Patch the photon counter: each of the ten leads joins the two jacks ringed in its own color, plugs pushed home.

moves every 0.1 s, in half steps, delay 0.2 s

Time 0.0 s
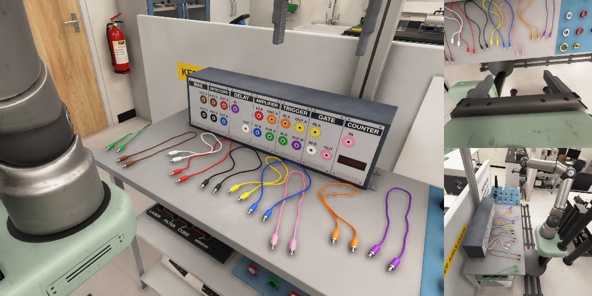C530 R536513353500600500580500440110e460458303

hold
B500495500
B500482500
B500466500
B500455500
B501453501
B501458501
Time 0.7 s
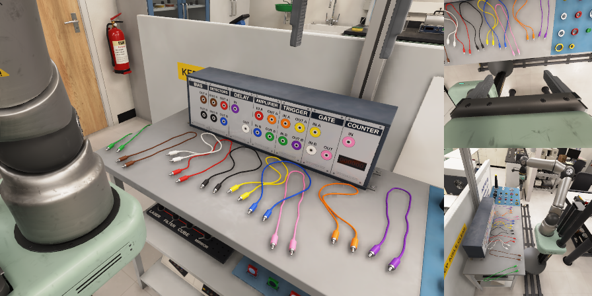C530 R544513347500600500580500440110e466458299

B500470500
B500487500
hold
hold
hold
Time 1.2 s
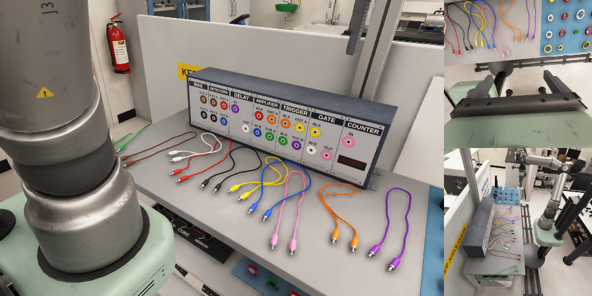C530 R557514337500600500580500440110e482458287

hold
hold
hold
hold
R489510510501490498497
R477524523503478499490
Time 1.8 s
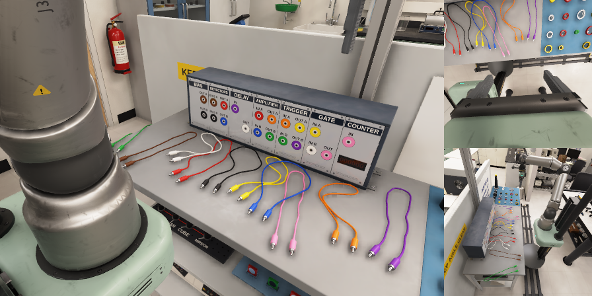C530 R556513338500600500580500440110e481458288

R461538537504466498500
R449552554507454497491
R436564564508442498500e516526465
R429572572510434499490e530534465
R427574575510432499500e541534474
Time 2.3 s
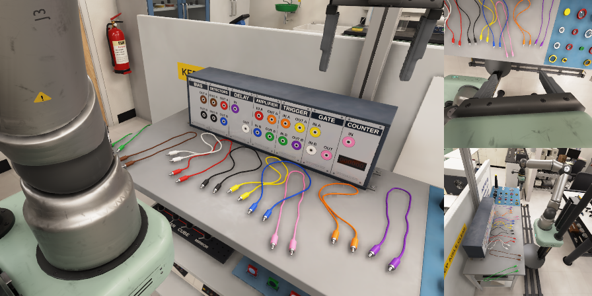C530 R548522346502600503592500462091e480460284

R424574576509432501491e555536486
R425574574511432502500e567538498
R427574575510432503491e574538512
R425576574509432505500e583538529
R426576577509432505490e588540543
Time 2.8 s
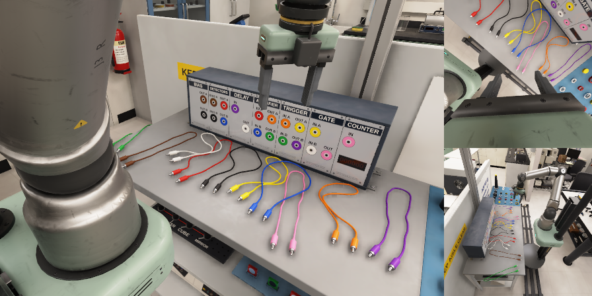C530 R528542366497599511597500526072e493469278

R427574575509432505500e592544560
R425574574508432507491
R425574574507432509500
R427574575507434509491
R427574575504434509500e579568624
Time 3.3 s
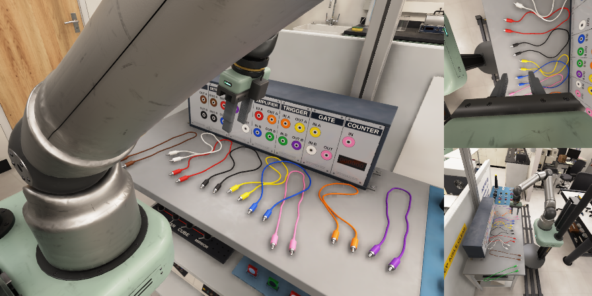C530 R507564387483598512560500580044e518481293

R425574574502432508492e568578639
R428572573502434508500
R430568570501440510497
R437562563500452507500
R443556557499462506500e490530615
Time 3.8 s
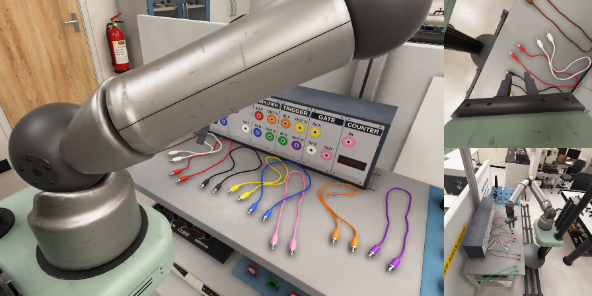C530 R487584408470595499499500600027e537500329

R449552551499470506500e480522604
R452548548500474504500e478524592
R463538538500482504500e476512572
R475524527501488503500e480506549
R487512513e491506523
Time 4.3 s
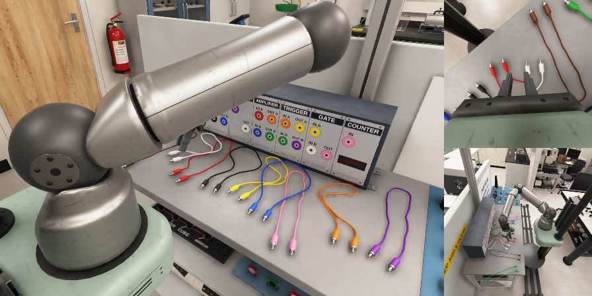C530 R470601424466593485461501592024e534512364

R495504504500498500500e498502508
hold
hold
hold
R501520503500500500494
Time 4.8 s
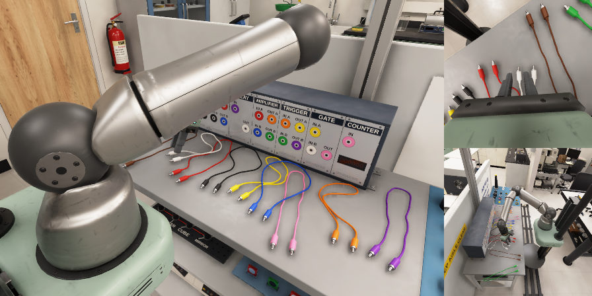C530 R467604427466593484457500590024e533513368

R500540504
R501542503
R500534500
R500522500
R500514500
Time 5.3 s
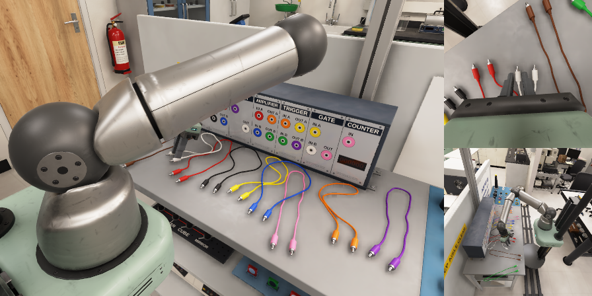C530 R467611428466593483457500590018e533518370

R500506500
R500502500500500500482
hold
hold
hold
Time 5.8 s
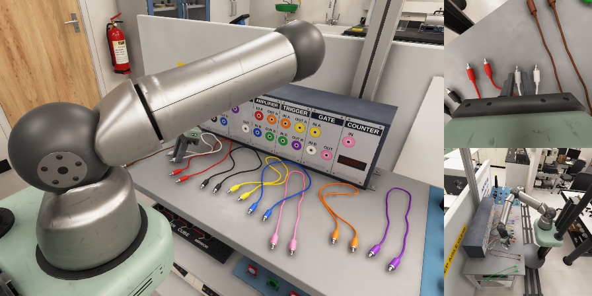C530 R467614428466593484457500590012e533519371

R500498500500502500500
R500482500500506500500
R503460499500512500500
R513442494500526500500
R527434486500542500500
R554448472500560500500
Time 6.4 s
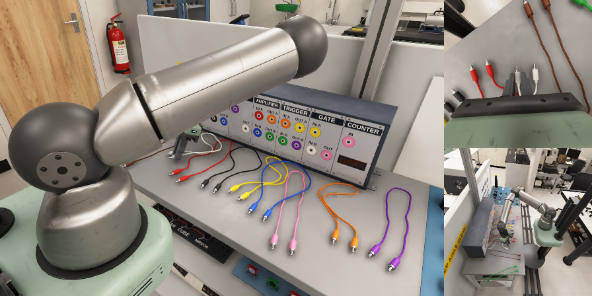C530 R468610428466593485462500592012e533516368

R579470461499574502500
R592484455501578503500
R593488453500580500500
R593488453498582499500e474432399
R595488454500582500500e464430413
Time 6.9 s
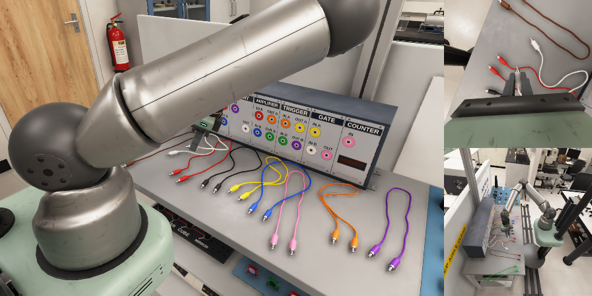C530 R487598418464593510528500596012e536497335

R596488453500580500500
R596488453500580500500
R595488454498582499500
R595488454498582499500
R597490462500582500500
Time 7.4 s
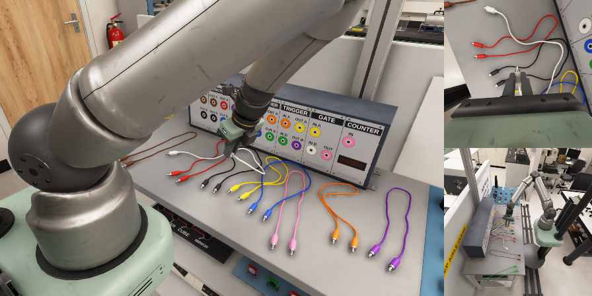C530 R511595406479593532584500555012e527482318

R601490472500580500500
R603492492498574499500
R603496511498566499500
R599500529498556499500
R590502540501548498500e507512567
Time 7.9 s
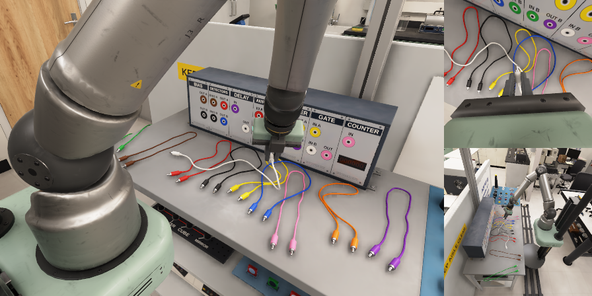C530 R541592398509593536597500475012e513467326

R573510541501538498500e519524553
R557520534498528499500e526530541
R535528523498516499500e524528533
R517530515e521526520
R507520509e515518506
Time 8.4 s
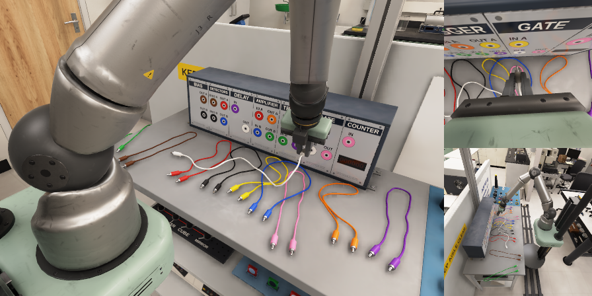C530 R562595407522593530581500441012e519474339

R502508504500500500500e508508498
Re506504494
hold
hold
hold
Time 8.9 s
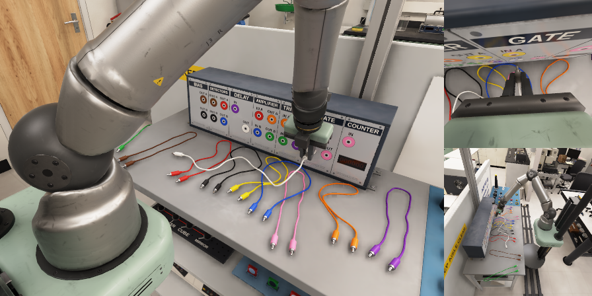C530 R563598409523593530580500440012e521476339

hold
hold
hold
R503498507500502500500e506506494
R507496511
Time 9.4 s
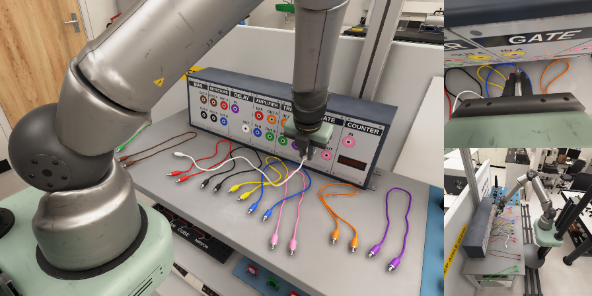C530 R563598409523593530580500440012e521476339

R511498513
R511498513503500499500e512512496
R509500512e512514491
R508500510e511512493
Re508508495
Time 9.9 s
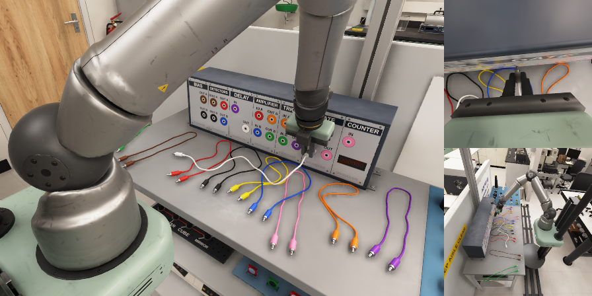C530 R565598412523593530580500439012e523479338

hold
Re502504497
hold
hold
hold
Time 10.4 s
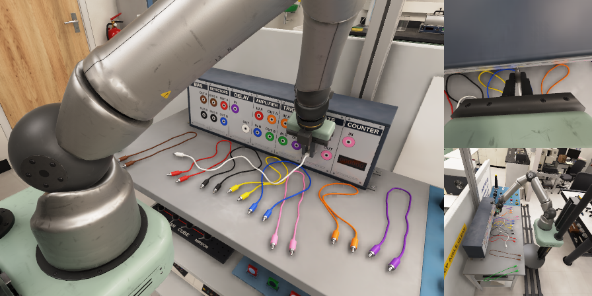C530 R566598412523593530580500439012e525481335

R511498513
R514498520504500498500e509512501
R513498517e507508500
R509498512e502502501
Re500500504
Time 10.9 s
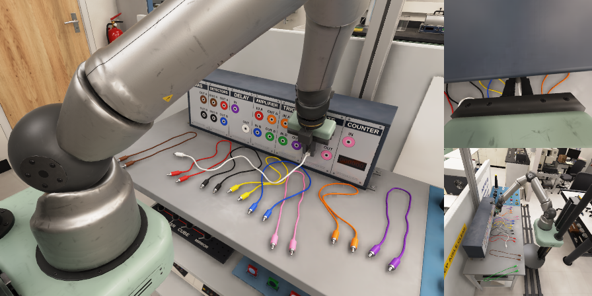C530 R567598413522593530579500439012e526482335

hold
hold
R504498505501500498500
R498498499e501500491
R497498498
R497498498500500500500
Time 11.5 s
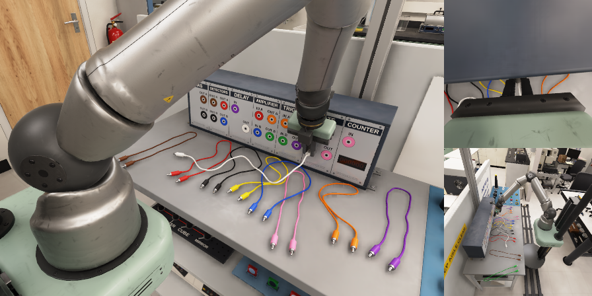C530 R567598413523593530579500439012e527483334

hold
hold
R498498496500498500512
hold
hold
hold
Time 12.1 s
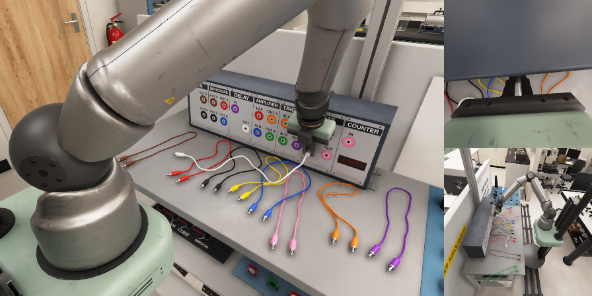C530 R567598413523593530580500439012e527483333

hold
R498498499
R498498499
R493482491e497494482
R486464485e493488461
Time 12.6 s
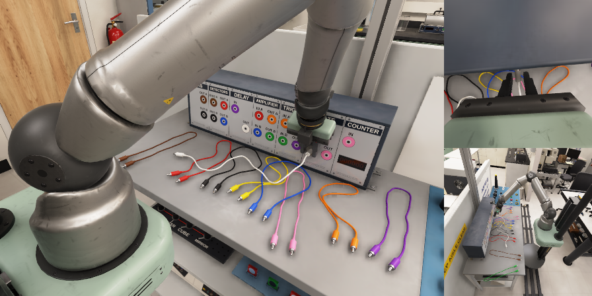C530 R566598413523593530580500440024e527483333

R465456484500488500500
R442458491500474500500
R416476508500454500500
R395500523499436502500
R385510532499426502500
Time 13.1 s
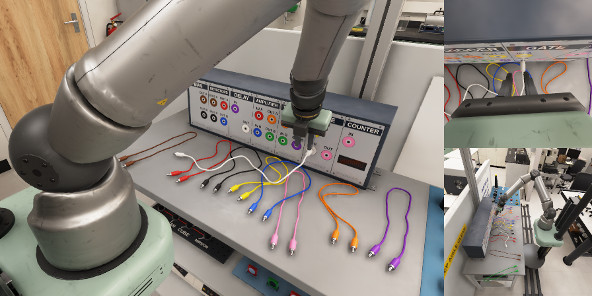C530 R559589410520593532585500448024e524478324

R380510533500424500500
R377510534502424501500e528540508
R378510537502424501500e528542524
R379510535500424500500
R378510532500424500500
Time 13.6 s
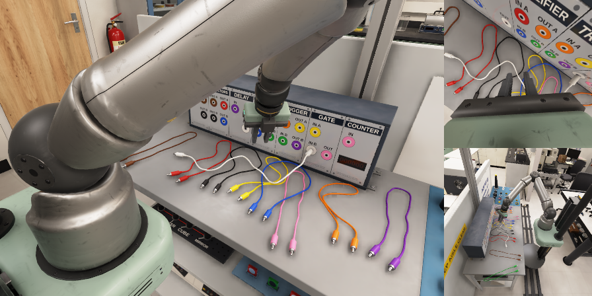C530 R527590418495593537599500513024e530487320

R380510533500424500500
R383512532499426502500
R392518529499436502500
R406526525500448500500
R417534522500460500500
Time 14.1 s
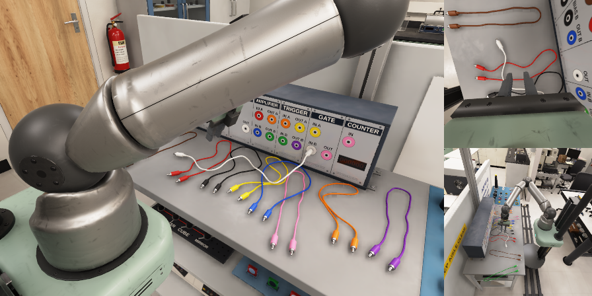C530 R490593428470593522561500580024e538503340

R430538519500470500500
R450534514502480501500
R466524510502488501500
R484514504500494500500
R495506501
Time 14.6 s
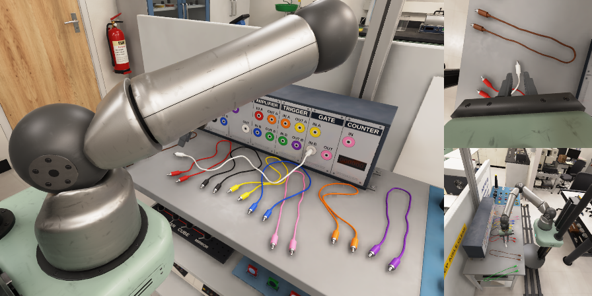C530 R472602433465593513534500594024e537511356

R500500500
hold
hold
R500500500
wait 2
R500518500496502491495
R502536501494504483500
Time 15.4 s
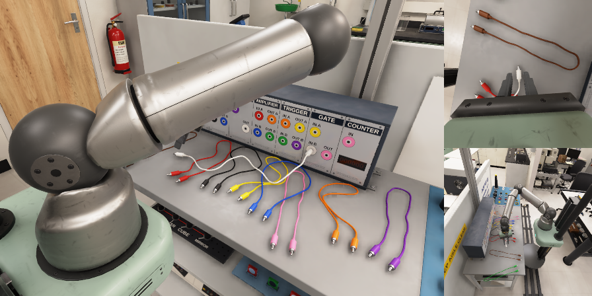C530 R470604434464593512531500595024e536512358

R501538503
R502532501499502497500
R501522498
R498514499
R500506500
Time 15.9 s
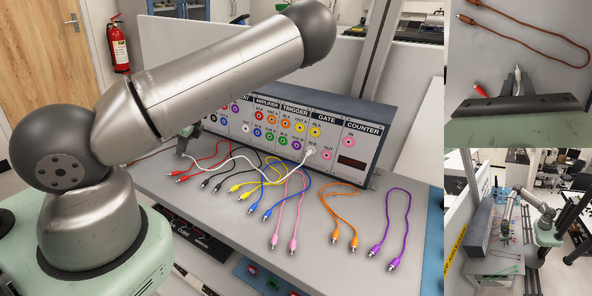C530 R470612434472595510533500594019e533511365

R502502501501500498481
R500500500
R498500499500500500500
R500500500
R500496500
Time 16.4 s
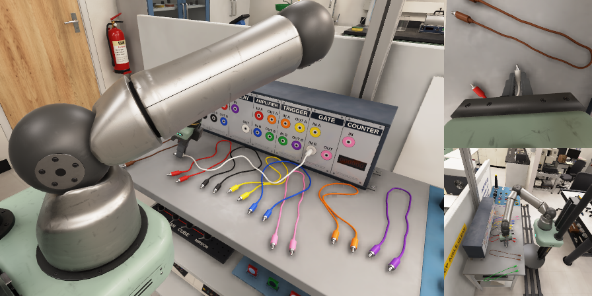C530 R470613434473596510534500594012e533511365

R500478500501504503500
R503456499502512508500
R512438496505530510500
R524430491505548510500
R538446483503566507500
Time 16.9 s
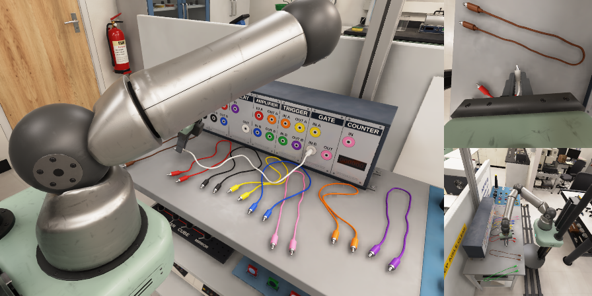C530 R471606434470594513541500591012e534509362

R550470479501580503500
R556482477500586500500
R557482476500586500500e429394486
R557482478500586500500e430412493
R559484484500586500500e440436499
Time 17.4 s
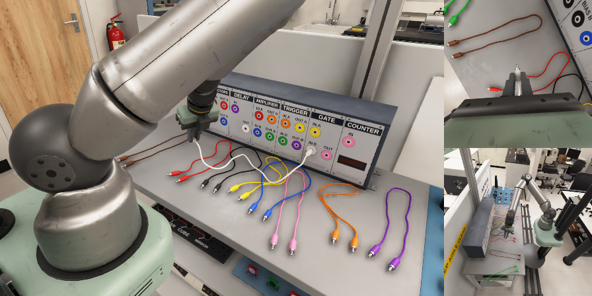C530 R484595428487593535593500536012e522480347

R567486498499584502500e463466503
R578488514499584502500
R585494537500572500500e515520518
R582500558501556498500e537546524
R572510562500540500500e543556530
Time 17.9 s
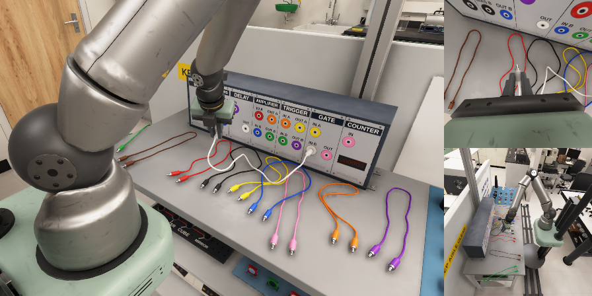C530 R504591430515593535592500461012e515473349

R557518553500528500500e542560527
R537526536500516500500e535554523
R520530521
R508520510
R502508504501500498500
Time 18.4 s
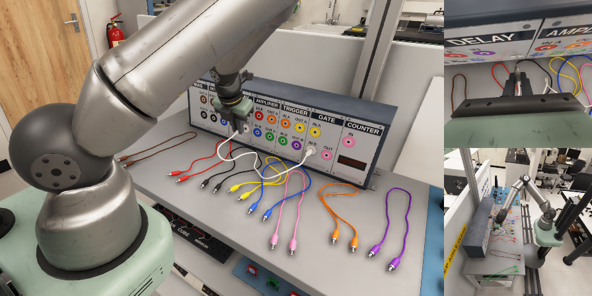C530 R518596442522593530580500440012e524485355

R500502500
hold
hold
R503498507499500502500
R509498512496502502500
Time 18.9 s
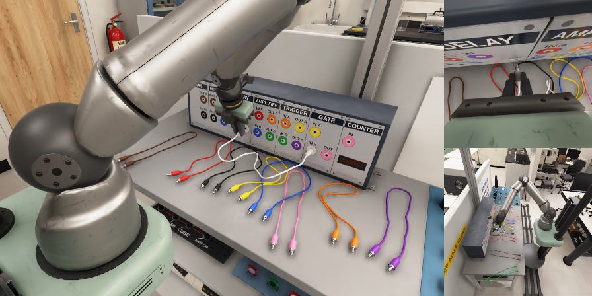C530 R518598443523593530580500440012e525488356

R510500515
R510498515500500500500
R511498513503500499500
R513498517504500498500
R514500520
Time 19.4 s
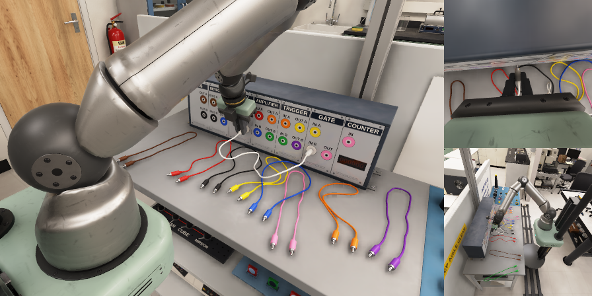C530 R520597445522593528580500440012e526490358

R517500522e509516501
R513500517504500498500e511514497
R512500514e505508499
R505500508504500498500e506506494
R500500500e508508491
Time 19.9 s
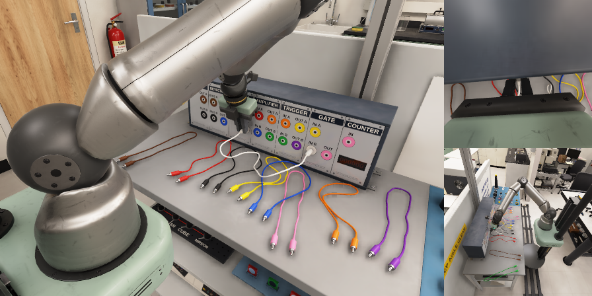C530 R521597447521594528580500439012e527492358

R499500497503500499500
hold
hold
R499500497500500500512
hold
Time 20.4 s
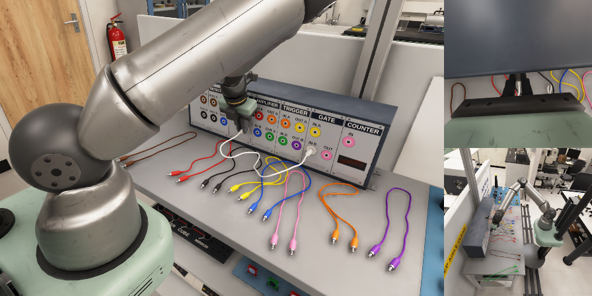C530 R521598447522593529580500440012e529493356

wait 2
R498498499
R493482491
R487466483500496500500
R480454472500482500500
R475456464500464500500
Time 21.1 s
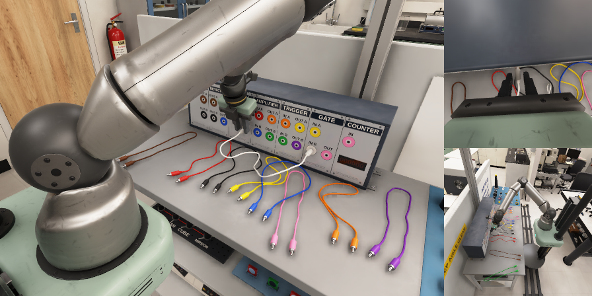C530 R520596446522593529580500440024e528492355

R474474461500442500500
R478496463500426500500
R479506464500418500500
R479508464500416500500
R478506466500418500500
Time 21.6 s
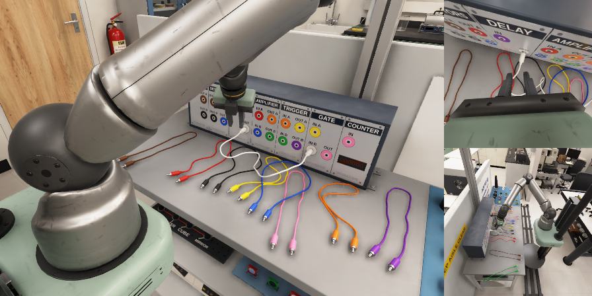C530 R514588436508593535597500478024e530488340

R478506466500418500500
R478508466500416500500
R479508464500416500500e521552480
R479506464500418500500e507518497
R479506464500418500500e499496509
